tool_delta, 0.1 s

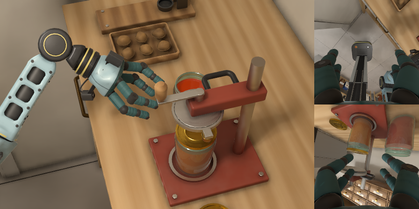R -17 784 639, 85 46 -24, 16 20 97, 57, tips 19 -34 131, 19 39 132, -19 38 132, -19 -36 131. L -349 608 833, 0 100 0, 87 0 -48, 112, tips 19 66 131, 19 -66 131, -19 -66 131, -19 66 131. Camera 954, 0 78 62, 100 0 0

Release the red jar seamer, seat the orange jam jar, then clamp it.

R444518488498505477481t500508500i500489500m500488500r500512500 L500500500500500500500
